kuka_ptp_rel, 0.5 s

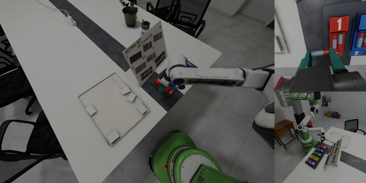R joints 104 66 -127 135 49 -82 35, 583 -170 100, 0 5 -100, 11 -99 -5, 49. Torso joints 509. Base. Head -42 65. Camera 487 154 657, 31 -28 -91, -67 -74 0

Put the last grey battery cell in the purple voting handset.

PTP_REL {A1 7.26, A2 -2.79, A3 13.74, A4 -15.71, A5 8.60, A6 0.62, A7 13.76}
GRIP(36.7)
